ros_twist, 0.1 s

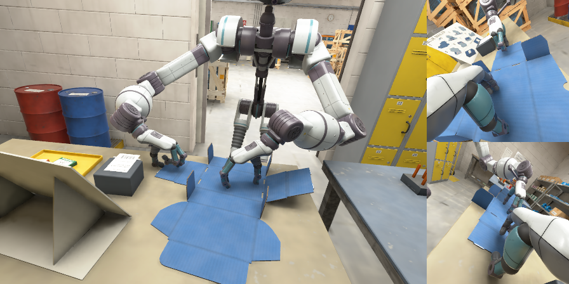R 711 -246 9, 0 22 -98, -2 97 22, 31, tips 24 21 135, 25 92 135, 8 54 93. L 716 33 22, 1 -1 -100, -44 90 -1, 87, tips 19 0 152, 30 -107 154, 5 -107 154. Base. Camera 1394 99 498, -87 -23 -44, -28 96 6

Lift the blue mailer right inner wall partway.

right_twist: {linear: {x: -0.005, y: 0.002, z: 0.061}, angular: {x: 0.71, y: -0.03, z: -0.01}}
right_gripper: {position: 0.015}
right_thumb: {thumb_x: -0.005, thumb_y: 0.010, thumb_z: -0.016}
right_index: {index_x: 0.000, index_y: 0.000, index_z: 0.000}
right_middle: {middle_x: 0.000, middle_y: 0.000, middle_z: 0.000}
left_twist: {linear: {x: 0.000, y: 0.000, z: 0.000}, angular: {x: 0.00, y: 0.00, z: 0.00}}
left_gripper: {position: 0.084}
left_thumb: {thumb_x: 0.000, thumb_y: 0.000, thumb_z: 0.000}
left_index: {index_x: 0.000, index_y: 0.000, index_z: 0.000}
left_middle: {middle_x: 0.000, middle_y: 0.000, middle_z: 0.000}
cmd_vel: {linear: {x: 0.000, y: 0.000}, angular: {z: 0.00}}
